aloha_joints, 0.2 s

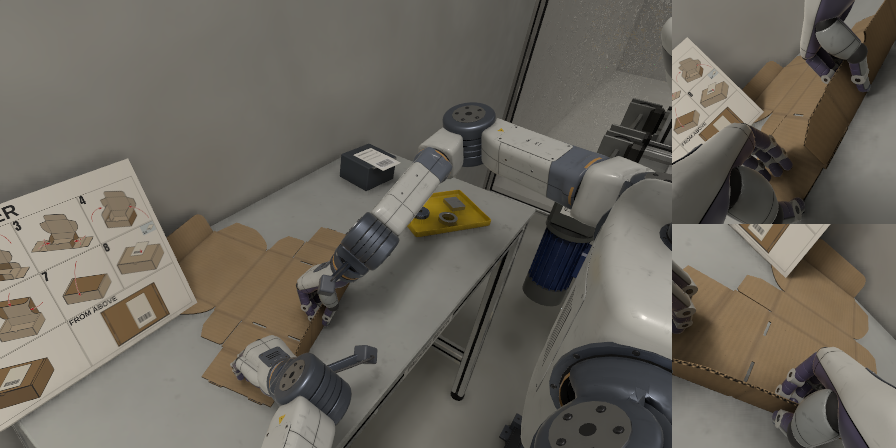R joints 88 26 -106 111 53 -75 95, 489 -35 23, -16 0 -99, 99 0 -16, 0, tips 12 37 123, 22 48 123, 3 52 122, -12 54 121, -28 55 110. L joints 47 55 -73 129 18 -57 59, 479 123 21, 21 -11 -97, -89 39 -24, 32, tips 16 -22 125, 21 -69 125, 4 -69 125, -13 -70 122, -27 -72 109. Torso joints 686. Base. Camera 171 491 675, 41 -71 -57, -84 -54 7
[0.815, 0.965, -1.269, 2.244, 0.322, -0.987, 1.032, 0.34, 0.016, -0.022, 0.125, 0.021, -0.069, 0.125, 0.004, -0.069, 0.125, -0.013, -0.070, 0.122, -0.027, -0.072, 0.109, 1.531, 0.454, -1.857, 1.946, 0.919, -1.306, 1.654, 0.00, 0.012, 0.037, 0.123, 0.022, 0.048, 0.123, 0.003, 0.052, 0.122, -0.012, 0.054, 0.121, -0.028, 0.055, 0.110, 0.686, 0.000, 0.000, 0.000]

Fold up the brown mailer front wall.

[0.806, 0.965, -1.273, 2.225, 0.306, -0.968, 1.031, 0.31, 0.009, -0.025, 0.124, 0.021, -0.069, 0.126, 0.004, -0.069, 0.125, -0.013, -0.069, 0.122, -0.027, -0.072, 0.109, 1.528, 0.447, -1.857, 1.932, 0.919, -1.305, 1.656, 0.00, 0.020, 0.075, 0.102, 0.020, 0.035, 0.116, 0.005, 0.048, 0.120, -0.012, 0.048, 0.119, -0.028, 0.053, 0.110, 0.685, 0.000, 0.000, 0.000]
